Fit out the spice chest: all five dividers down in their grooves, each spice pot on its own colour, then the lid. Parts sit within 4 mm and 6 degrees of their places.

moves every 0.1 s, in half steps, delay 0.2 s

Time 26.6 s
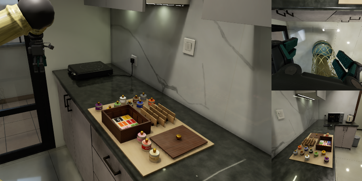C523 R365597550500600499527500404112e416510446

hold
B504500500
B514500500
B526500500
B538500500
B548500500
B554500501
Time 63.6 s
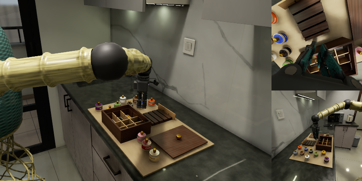C523 R514632519499600500482500402016e482541406

R589500568503564497500
R586502566503562497500
R581512562500560497500
R572524554500554497500
R545530536500538497500
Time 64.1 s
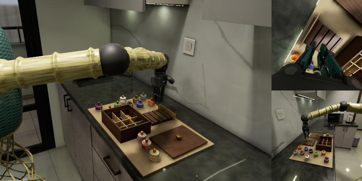C523 R538633537499600500431499427016e482547431

R521528515500522497500
R506516502
R501506498
R500500500501500498500
hold
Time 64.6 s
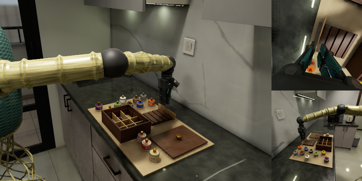C523 R546639543499600500415499447016e480554447

R500502500
R500516500
R499532502
R500540503
R500538500
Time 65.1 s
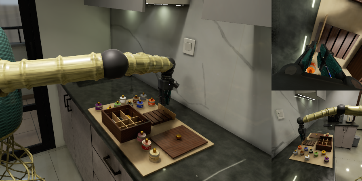C523 R546641543500600500415500447016e481555446

R500526500
R500514500501500498484
hold
R497502500
hold
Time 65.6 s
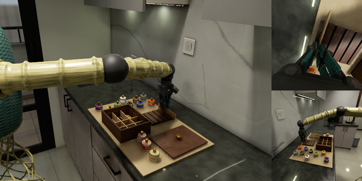C523 R547648543500600501415501447004e481560447

R500496500
R500476500
R498450499
R494418498500496500500
R487404494499488502500
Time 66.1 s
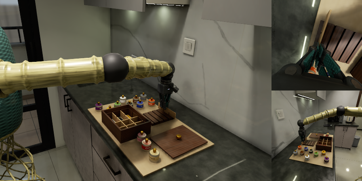C523 R547645543500600501415501447003e481559447

R462418480499470502500
R434446467500450503500
R416472454499442504500
R407490449499440504500
R403500451500438506500
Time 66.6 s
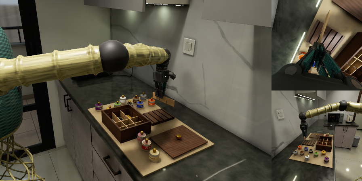C523 R538627540500600500429501430003e481545436

R404500452500438506500
R403502451498438506500
R403504451499438504500
R403502451499440504500
R404500449499440504500
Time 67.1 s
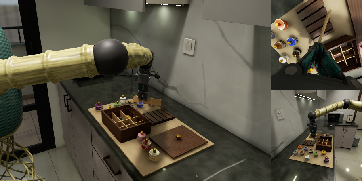C523 R513625526497600500478499402003e482540414

R404500449499438504500
R407502452499440504500
R419506459499450504500
R437508469499460504500
R460512482499474504500
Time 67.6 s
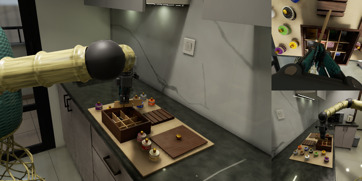C523 R485625512496600498538499407003e480538398

R479512490500486503500
R493510496
R497504500
hold
hold
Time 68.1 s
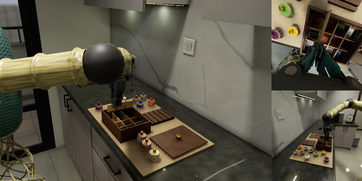C523 R478628508494600497553501415003e480539393

R500508500497500500500
R500514500
R503514503
R505510504
R502512501
R499516502
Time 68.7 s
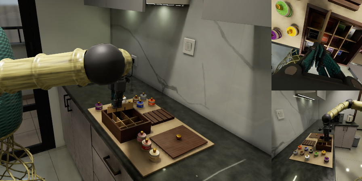C523 R478630508494600496553500415003e480540395

R497520500503500497500
R497526497504500493500
R497534497505500491500
R497540497
R498536499503500497500
